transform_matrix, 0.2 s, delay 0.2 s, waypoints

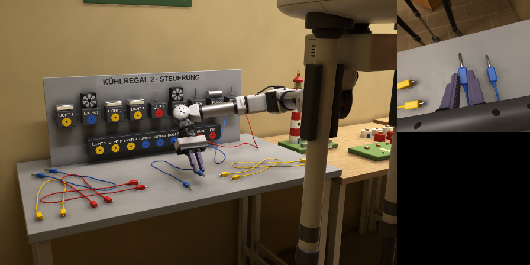R 629 199 54, -65 2 -76, 2 100 1, 14. Base. Camera -535 809 508, 86 -45 -24, -46 -89 0
matrix: -0.758 0.024 -0.651 0.629 0.012 1.000 0.023 0.199 0.652 0.010 -0.758 0.054; gripper: 0.014
base: 0.000 0.000 0.000

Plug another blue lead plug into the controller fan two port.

matrix: -0.682 0.420 -0.599 0.660 0.312 0.908 0.281 0.194 0.662 0.005 -0.750 0.104; gripper: 0.000
